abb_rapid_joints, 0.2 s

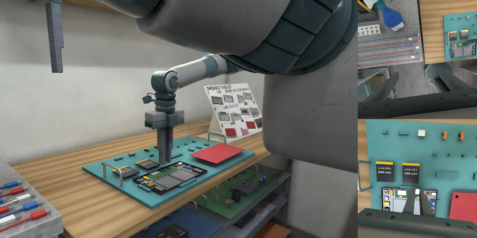R joints 87 25 -103 113 81 -78 -84, 517 -63 49, 1 0 -100, -13 -99 0, 14. L joints 123 67 -95 122 -65 104 -122, 439 366 350, 0 0 -100, 0 -100 0, 128. Torso joints 692. Base. Camera -35 497 345, 65 -74 -20, -75 -66 0
T_ROB_R: MoveAbsJ [87.4,25.1,-102.8,112.8,81.5,-78.0,-83.9], vmax, fine, tool0;
T_ROB_R: g_MoveTo 13.8;
T_ROB_L: MoveAbsJ [123.2,67.1,-95.1,122.0,-65.2,104.4,-122.4], vmax, fine, tool0;
T_ROB_L: g_MoveTo 128.0;
Set_torso [692.3];
Set_base [0.0,0.0,0.0];

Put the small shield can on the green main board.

T_ROB_R: MoveAbsJ [86.5,25.6,-103.6,114.4,80.6,-77.4,-88.1], vmax, fine, tool0;
T_ROB_R: g_MoveTo 12.0;
T_ROB_L: MoveAbsJ [123.1,67.0,-95.1,121.9,-65.2,104.4,-122.4], vmax, fine, tool0;
Set_base [0.2,0.1,0.0];
